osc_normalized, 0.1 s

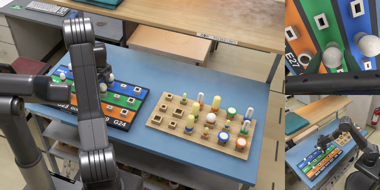R 551 244 933, 0 0 -100, 97 -25 0, 53. Base. Camera -411 -335 1997, 66 25 -71, 36 -93 1

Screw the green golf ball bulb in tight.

[0.000, 0.000, 0.000, -0.002, 0.000, 0.332, 0.04, 0.000, 0.000, 0.000]
